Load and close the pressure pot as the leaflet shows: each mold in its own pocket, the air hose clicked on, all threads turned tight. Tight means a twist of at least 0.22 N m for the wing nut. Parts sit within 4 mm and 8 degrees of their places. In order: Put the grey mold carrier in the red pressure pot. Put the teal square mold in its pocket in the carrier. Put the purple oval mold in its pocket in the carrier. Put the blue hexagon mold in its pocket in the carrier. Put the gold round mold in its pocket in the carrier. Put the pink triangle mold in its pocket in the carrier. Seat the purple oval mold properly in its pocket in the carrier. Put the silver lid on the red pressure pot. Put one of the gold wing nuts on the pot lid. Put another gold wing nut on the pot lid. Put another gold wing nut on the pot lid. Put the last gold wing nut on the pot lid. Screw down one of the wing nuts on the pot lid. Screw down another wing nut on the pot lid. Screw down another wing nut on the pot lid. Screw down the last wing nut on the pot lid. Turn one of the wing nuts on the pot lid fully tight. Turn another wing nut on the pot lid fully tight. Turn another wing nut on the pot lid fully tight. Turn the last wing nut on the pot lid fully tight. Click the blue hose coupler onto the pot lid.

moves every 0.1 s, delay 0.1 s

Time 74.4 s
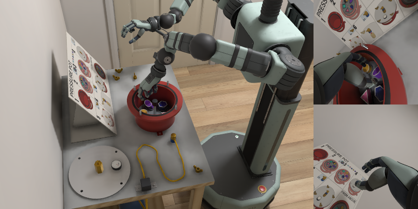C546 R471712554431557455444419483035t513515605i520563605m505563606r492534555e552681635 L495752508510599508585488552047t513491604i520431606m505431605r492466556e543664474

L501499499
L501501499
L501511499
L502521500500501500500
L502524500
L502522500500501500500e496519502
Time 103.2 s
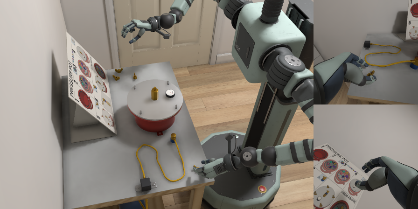C546 R471712554431557455444419483035t513515605i520563605m505563606r492534555e552682635 L544766426453570554576501566019t513483605i513439605m505464563r492466556e642695400

L500499501
hold
hold
hold
L501507500t500495500i500502501
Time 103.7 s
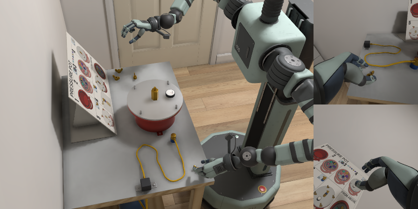C546 R471712554431557455444419483035t513515605i520563605m505563606r492534555e552682634 L544766426453570554576500566019t513483605i513439605m505464563r492466556e642695399

L500515500t500494500i500504501
L500517500t500494500
L500514500t500495500i500507500
L501508500t500496500i500507500
Lt499496500i500508500
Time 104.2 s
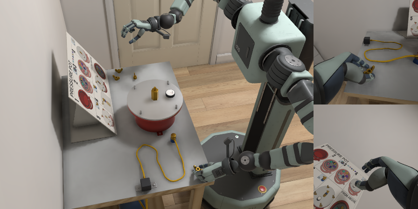C546 R471712554431557456444419483035t513515605i520563605m505563606r492534555e552682634 L543773426453570554576500565009t513476605i513444606m505464562r492466556e632693396

L502500500t500495500i501508500
Lt500495500i501505500
Lt500495498i501507497
Lt501489496i502512495m500500498r500500498
L500498501t501485494i502516493m500500497
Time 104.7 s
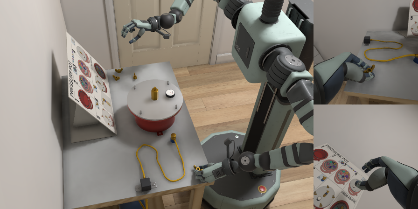C546 R471712554431557455444419483035t513515605i520563605m505563606r492534555e552682635 L544773426453570554576501566005t513474605i513450606m505464562r492466556e630693396

L499487503r500500497
L495474506i502514495m500500497
L484465516500498501500r500500498
L471463528500497500500m500500497r500500498
L460465537500496500500
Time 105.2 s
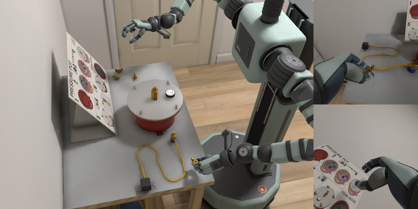C546 R471712554431557455444419483035t513515605i520563605m505563606r492534555e552682635 L539763431452570553574501567004t513473604i513450606m505463558r492466552e638694398

L457469540500494500500m500500497r500500498
L458472540500493500500
L460473539500493500500m500500498r500500498e415466511
L464475535500494500500m500500498r500499498e424464521
L468478529500495500500
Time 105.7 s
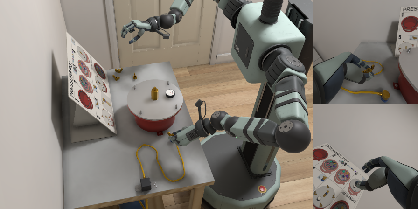C546 R470712554431557456444419483035t513515605i520563605m505563606r492534555e552682635 L517748450447570548567500574004t513473604i513450606m505463555r492466549e599680395

L470479526500495500500
L468478528500494500500m500499499r500499499
L464475531500493500500
L462476532500493500500
L464479532500494500500
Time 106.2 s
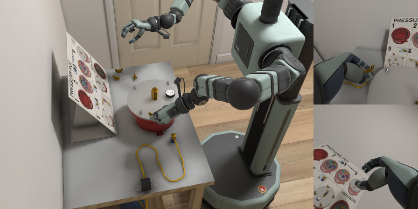C546 R470712554431557456444419483035t513515605i520563605m505563606r492534555e552682635 L498736466443570543560500580004t513473604i513450606m505462553r492464547e565661417

L473491524500496500500
L485507513500497500500
L495513504e490513508
hold
hold
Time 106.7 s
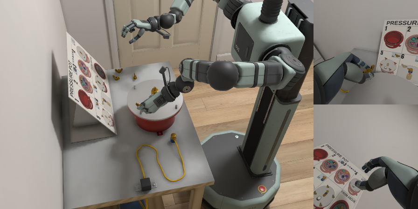C546 R471712554431557455444419483035t513515605i520563605m505563606r492534555e552682635 L488736475441570540556500583004t513473604i513450606m505462553r492464547e553660434

hold
hold
hold
L501500499
L501500498
hold
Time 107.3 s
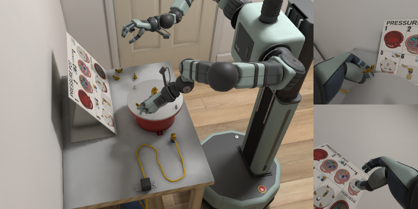C546 R471712554431557455444419483035t513515605i520563605m505563606r492534555e552682635 L488736475441570540556500583004t513473604i513450606m505462553r492464547e553660434

hold
L502500499
L501504500498500499500
L501509500496500498500
L501511500
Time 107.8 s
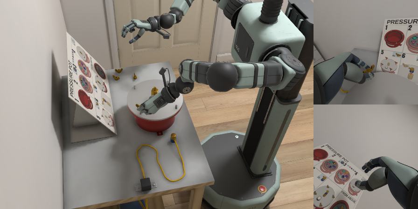C546 R471712554431557455444419483035t513515605i520563605m505563606r492534555e552682635 L488737475441571539556501583004t513473604i513450606m505462553r492464547e553661434

L501511500
L502510500500500500500
L502509499
L502505499t503486495
L502502499
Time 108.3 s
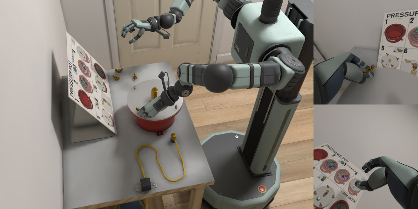C546 R471712554431557455444419483035t513515605i520563605m505563606r492534555e552682635 L488743475442572537556502583004t513473604i513450606m505462553r492464547e550664436

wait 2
L502499499t500493498i501508497
Lt499500500i500501500
Lt500501500i500499500
hold
Lt500501500i500499500
hold
Lt500505500i499495500
Lt499505500i499493499m500499503r500501504
Li500495499m500501505
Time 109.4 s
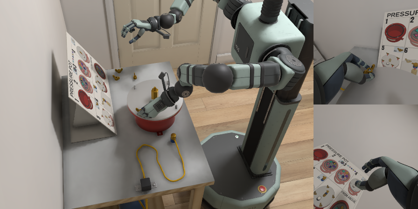C546 R471712554431557455444419483035t513515605i520563605m505563606r492534555e552682635 L488743475442573537556502583009t514476604i513447606m505462553r492464547e550664436

Lt499501500m500501504r500501505
Lt499499500m500501505r500501504
Rt500498500i500504501m500497498 Lm500500504r500501504
Rt500490501i498512502m499485489 Lt500499500m500500504
Rt500481500i496520500m499476474 Li500501500
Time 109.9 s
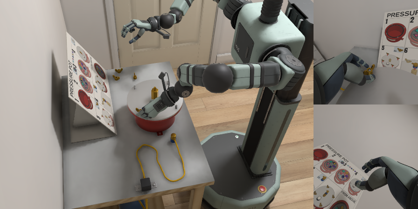C546 R471712554431557455444419483036t513515605i520564605m505562605r492534555e552682635 L488743475442572537556502583014t512479604i513442605m506463560r492466554e550664436

Rt500478499i495520498m500480466
Rt500483498i495514497m501489472
Rm501498485
Rm500498494
Rm500499495
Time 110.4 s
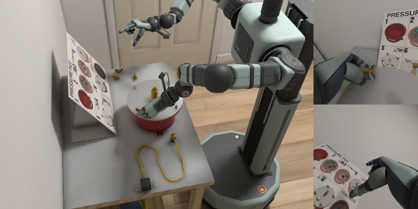C546 R471712554431557455444419483060t512491604i514589604m505537567r492534555e552682635 L488743475442572537556502583013t513479604i513442605m506463562r492466555e550664436

R501501499501500499500t500505501i499498500 L501497499
R502511500503501494500t500509501i499495501m500500498 L502488498499500500500
R502524501506502489500t500512501i500492501 L503477494498500501500
R503538501510504482500t500512500i500491501 L506469480496500504500
R504547502514505476500t500511500i500490501 L510468464492500506500
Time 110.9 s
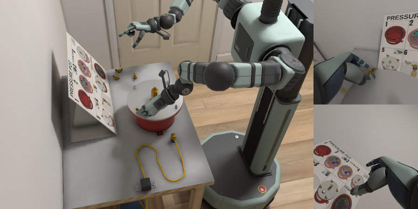C546 R471717555435564459438424481049t513498605i512584605m505536562r492534555e552681635 L488738474442573536556503583013t513479604i513442605m506463562r492466555e552661436

R504549503516506472500t500511500i500490500 L513473451489499508500
R504548504515506471500t500507500i500489500e474476478 L514479446487499510500e528494466
R504548506515507471500t500506500i500489500e467476469 L514482444486499511500
R505548507514507472500t500503500i500495500 L514484446486499511500
R504540506511505478500i500495500 L512485456489499509500
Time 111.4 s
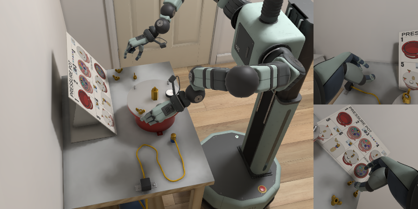C546 R473743557470594485409467474027t513512605i512567605m505536562r492534555e542671626 L494725450431569522553528580013t513479604i513442605m506463562r492466555e566655420

R503532504507504485500t500502500i500496500 L511487467492499507500
R503527503505503490500t500499500i500499500 L509488474493500505500
R502525503504502492500t500505499i500494499m500500499 L508488475493500505500
R501522502502501494500t500502500i500499500m500501500 L508486472492499506500
R501519501t500502500i500497500 L508484469492499506500
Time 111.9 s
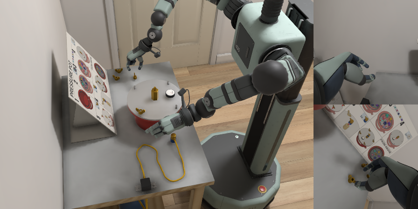C546 R475761560496600499402496478022t513515604i513562605m505536562r492534555e531669612 L499718431423563510547547575013t513479604i513442605m506463562r492466555e579643418

R501513501i500501500m500500501 L507483471494499505500
R501505501500500500500 L506485477495500505500
L506491485
L504496493499500502500
hold
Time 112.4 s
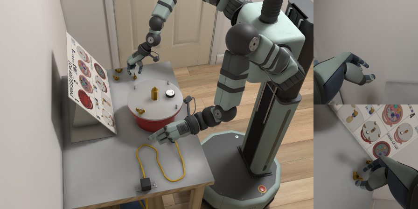C546 R475767560499600500402499479020t513516604i513561605m505537563r492534555e529672610 L501711418418558503543558569013t513479604i513442605m506463562r492466555e564635444

hold
L502500500
hold
R501501500t500502500i500499500
R501507500t500505500i500496500
R501512500
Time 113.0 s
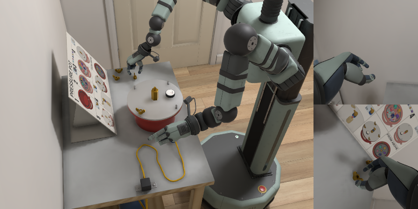C546 R475767560499600500402499479020t513517604i513561605m505536563r492534555e529672610 L501711418418557502542558569013t513479604i513442605m506463562r492466555e563636445

R501514500t500504500i500496500
R501512500t500504500i500496500
Rt500504500i500496500
Rt500504500i500496500
R501499500t500504500i500496500
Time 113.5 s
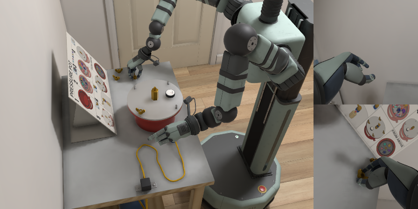C546 R475773560499600500402499479010t513523604i513555605m505536563r492534555e527675609 L501711418418557502542558569013t513479604i513442605m506463562r492466555e563636444

Rt500504500i500496500
R501500500t499500500
Rt500505498i500495498m500500499
R501497499t501510497i502490497m500500497r500500498
R501486498500499500500t501515495i502487495e503495503
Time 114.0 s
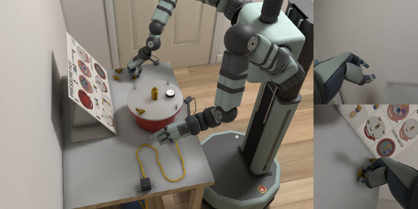C546 R475773560499600500402499479006t513526604i513552605m505536562r492534555e527675609 L501711418418557502542558569013t513479604i513442605m506463562r492466555e563636444

R501474493500496500500m500500497r500500497e505488504
R502464479500489500500m500500497e503482499
R503460464500481500500t501509498i501492498r500500498
R503462454500474500500t502505499i501496499m500500497r500500498 L502500499
R504465451500470500500r500500498
